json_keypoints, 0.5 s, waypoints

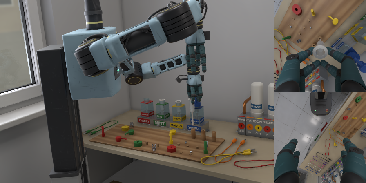R 411 -18 1256, 0 0 -100, 0 100 0, 112, tips 19 -66 131, 19 66 131, -19 66 131, -19 -66 131. L 458 395 1010, 1 0 -100, -13 99 0, 21, tips 19 19 130, 19 -19 131, -19 -7 127, -19 8 127. Base. Camera 234 -1265 1482, -4 97 -24, 100 2 -8
{"right": {"points": [411.6, -17.6, 1376.4, 411.3, -83.6, 1256.5, 411.3, 48.1, 1256.3], "thumb": [18.6, -65.8, 131.2], "index": [18.6, 65.7, 131.2], "middle": [-18.6, 65.7, 131.2], "ring": [-18.6, -65.7, 131.2]}, "left": {"points": [457.3, 394.4, 1130.4, 455.7, 415.0, 1010.4, 461.0, 374.2, 1010.4], "thumb": [18.6, 18.6, 130.2], "index": [18.6, -18.8, 131.0], "middle": [-18.6, -6.6, 126.9], "ring": [-18.6, 7.8, 127.3]}, "base": [0.0, 0.0, 0.000]}

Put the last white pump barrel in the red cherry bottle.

{"right": {"points": [411.6, -17.3, 1376.5, 411.2, -83.5, 1256.7, 411.3, 48.2, 1256.4]}, "left": {"points": [329.0, 539.5, 1214.6, 328.8, 552.2, 1094.5, 329.6, 525.6, 1094.6], "thumb": [18.6, 10.8, 128.0], "index": [18.6, -5.1, 126.7], "middle": [-18.6, -5.3, 126.3], "ring": [-18.6, 6.5, 126.9]}, "base": [-0.1, 0.0, 0.000]}
